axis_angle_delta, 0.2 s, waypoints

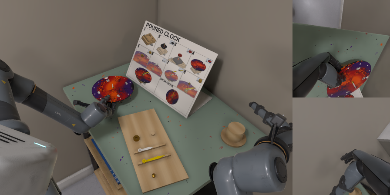R 636 -27 353, 67 73 -16, 70 -68 -21, 96, tips 17 -13 122, 29 106 123, 6 107 125, -18 107 121. L 488 581 46, 77 63 -2, 7 -5 100, 0, tips 17 -38 123, 24 -54 125, 6 -53 124, -13 -52 121. Camera 129 -144 783, 46 57 -68, 77 -63 -1

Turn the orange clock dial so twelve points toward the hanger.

right position: 0.0 0.0 0.0; thumb: 0.0 0.0 0.0
left position: 0.0 0.0 0.0; rotation: 0.99 -0.10 0.05 0.1; thumb: 0.0 0.1 0.0; index: 0.0 -0.1 0.0; middle: 0.0 -0.1 0.0; ring: 0.0 -0.1 0.0
